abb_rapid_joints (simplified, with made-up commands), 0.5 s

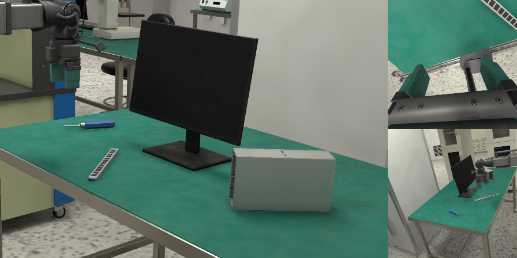R joints -22 90 90 0 -90 22, 589 213 212, 0 0 -100, 0 -100 0, 94. Torso joints 676. Base. Camera -75 -1392 552, 55 80 -26, 83 -55 5
MoveAbsJ [-21.6,89.8,89.8,0.0,-90.0,21.6], v10, fine, tool0;
g_MoveTo 94.0;
Set_torso [675.5];
Set_base [0.0,0.0,0.0];

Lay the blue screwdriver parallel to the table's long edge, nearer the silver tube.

MoveAbsJ [-25.2,134.3,134.3,-0.1,-90.1,28.2], v400, fine, tool0;
g_MoveTo 49.8;
Set_base [0.0,0.2,0.0];
